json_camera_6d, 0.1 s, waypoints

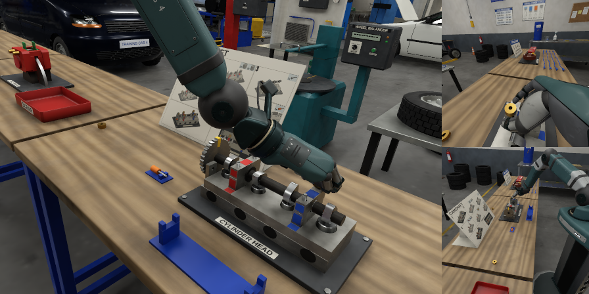R 177 62 571, 40 47 78, 72 36 -59, 23, tips 15 20 125, 15 74 126, 7 43 70. Base. Camera 1279, 7 -89 -45
{"arm": {"position": [0.177, 0.062, 0.571], "rotation": [0.562, -0.803, 0.198, 0.722, 0.360, -0.590], "gripper": 0.023, "thumb": [0.015, 0.020, 0.125], "index": [0.015, 0.074, 0.126], "middle": [0.007, 0.043, 0.070]}, "base": [0.000, 0.000, 0.000]}

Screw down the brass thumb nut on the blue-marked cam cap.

{"arm": {"position": [0.172, 0.060, 0.568], "rotation": [0.578, -0.745, 0.333, 0.769, 0.361, -0.528], "gripper": 0.040, "thumb": [0.015, 0.009, 0.125], "index": [0.015, 0.084, 0.125], "middle": [0.007, 0.044, 0.073]}, "base": [0.001, 0.000, -0.001]}
